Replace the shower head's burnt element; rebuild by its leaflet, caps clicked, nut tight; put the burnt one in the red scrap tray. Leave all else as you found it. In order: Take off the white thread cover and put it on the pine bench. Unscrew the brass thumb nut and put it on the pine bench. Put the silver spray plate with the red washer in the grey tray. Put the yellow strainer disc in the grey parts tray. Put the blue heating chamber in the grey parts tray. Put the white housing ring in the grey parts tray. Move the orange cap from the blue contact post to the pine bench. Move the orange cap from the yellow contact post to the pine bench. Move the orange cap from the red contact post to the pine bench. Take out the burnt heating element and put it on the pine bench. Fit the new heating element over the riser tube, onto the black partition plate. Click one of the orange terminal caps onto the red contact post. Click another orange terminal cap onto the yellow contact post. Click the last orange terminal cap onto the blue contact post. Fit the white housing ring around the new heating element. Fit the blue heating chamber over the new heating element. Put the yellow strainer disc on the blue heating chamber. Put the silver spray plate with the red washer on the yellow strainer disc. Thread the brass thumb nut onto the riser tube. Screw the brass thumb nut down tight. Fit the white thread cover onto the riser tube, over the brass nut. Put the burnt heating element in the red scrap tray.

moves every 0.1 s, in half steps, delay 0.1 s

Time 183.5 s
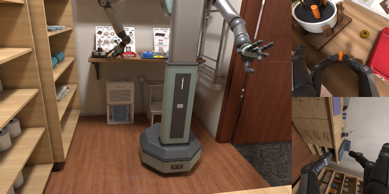C522 R629542471488530405510406469043t500469645i523602629m500530647r477602629e660503610 L430582726448570549569501572008t500514645i523410638m500489646r477401632e423468662

Li500505503r500508506
hold
hold
L501478506503500494500
L505454507506496485500r500506505
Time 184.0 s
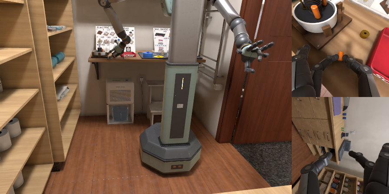C522 R629542471488530405510406469043t500469645i523602629m500530647r477602629e660503610 L430582726448570549569501572008t500514645i523417643m500489646r477401633e423468662

L517438506517480458500m500506497r500506504
L536432504524466432500t500497499i500497498m500504498r500502501
L556444505524458420500i500495497r500499499
L572464507518456416500t500496499m500506498r500501500
L577482509512454415500m500507498r500502501
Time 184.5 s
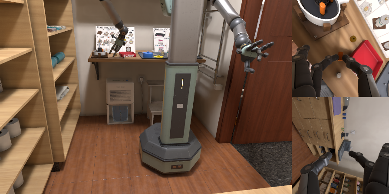C522 R628541471488530405510406469043t500469645i523602629m500530647r477602629e660503610 L438568727472581551542462582008t500514645i523416642m500488646r477409639e419455647

L581494510506452412500t500495498i500500501m500508497r500504502
L581504510500454413500i500502502r500505503
L581510510494454413500t500494498i500504502r500506503
L580518507486454414500i500502501r500505503
L578524507482456413500i500501500e502522536
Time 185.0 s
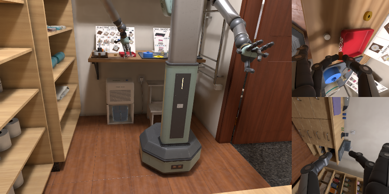C522 R628541471488530405510406469043t500469645i523602629m500530647r477602629e660502610 L461567729517583553466455583007t500514645i523415642m500489646r477414641e419454644

L564532506483464425500i500502501
L546536505485474444500
L526536501488486468500
L508528501495496489500
L502516500500500498500t500496498m500507497
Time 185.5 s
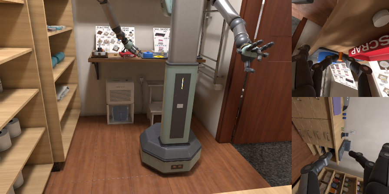C522 R628541471488530405510406469043t500469645i523602629m500530647r477602629e660502610 L476575730548571551428499570007t500513645i523417643m500489646r477417643e421461654

Lt500497499i500497498m500505499r500497499
Li500495497r500495497
Li500494496r500495497
Li500495497m500505498r500496497
hold
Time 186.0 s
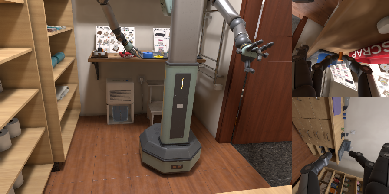C522 R628541471488530405510406469043t500469645i523602629m500530647r477602629e660502610 L476577730549571551428500570008t500514645i523414641m500488647r477413641e421463655

hold
L500502502i500498499r500498499
hold
L502500500
hold
